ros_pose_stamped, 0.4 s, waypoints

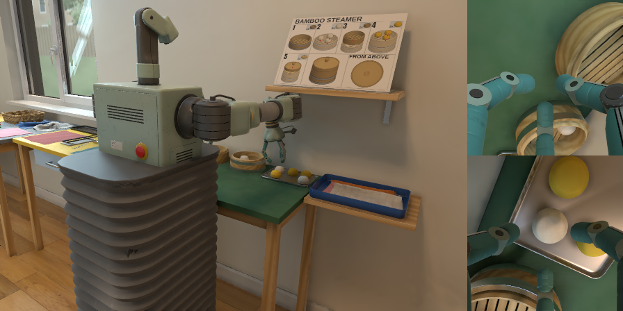R 647 -146 70, 11 -19 -98, -99 3 -12, 56, tips 0 -36 146, 31 18 146, -31 18 146. L 508 173 109, 27 0 -96, 54 82 16, 25, tips 0 20 147, 18 -10 146, -18 -10 146. Base. Camera -643 -717 484, 81 51 -28, 54 -84 3
right_pose: {position: {x: 0.6466, y: -0.1465, z: 0.0703}, orientation: {x: 0.687, y: -0.719, z: 0.107, w: 0.024}}
right_gripper: {position: 0.0559}
right_thumb: {thumb_x: 0.0000, thumb_y: -0.0359, thumb_z: 0.1461}
right_index: {index_x: 0.0313, index_y: 0.0181, index_z: 0.1464}
right_middle: {middle_x: -0.0309, middle_y: 0.0177, middle_z: 0.1463}
left_pose: {position: {x: 0.5085, y: 0.1733, z: 0.1094}, orientation: {x: 0.293, y: 0.946, z: 0.042, w: 0.132}}
left_gripper: {position: 0.0249}
left_thumb: {thumb_x: 0.0000, thumb_y: 0.0202, thumb_z: 0.1468}
left_index: {index_x: 0.0179, index_y: -0.0100, index_z: 0.1461}
left_middle: {middle_x: -0.0179, middle_y: -0.0103, middle_z: 0.1462}
base: {forward: 0.0000, left: 0.0000, turn_left: 0.000}

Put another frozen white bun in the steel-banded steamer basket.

right_pose: {position: {x: 0.6475, y: -0.1602, z: 0.0438}, orientation: {x: 0.690, y: -0.722, z: 0.051, w: 0.012}}
right_thumb: {thumb_x: 0.0000, thumb_y: -0.0361, thumb_z: 0.1461}
right_index: {index_x: 0.0314, index_y: 0.0182, index_z: 0.1464}
right_middle: {middle_x: -0.0303, middle_y: 0.0176, middle_z: 0.1463}
left_pose: {position: {x: 0.5084, y: 0.1728, z: 0.1095}, orientation: {x: 0.293, y: 0.946, z: 0.042, w: 0.132}}
left_gripper: {position: 0.0251}
left_thumb: {thumb_x: 0.0000, thumb_y: 0.0210, thumb_z: 0.1460}
left_index: {index_x: 0.0183, index_y: -0.0101, index_z: 0.1461}
left_middle: {middle_x: -0.0178, middle_y: -0.0104, middle_z: 0.1462}
base: {forward: -0.0003, left: -0.0007, turn_left: 0.000}
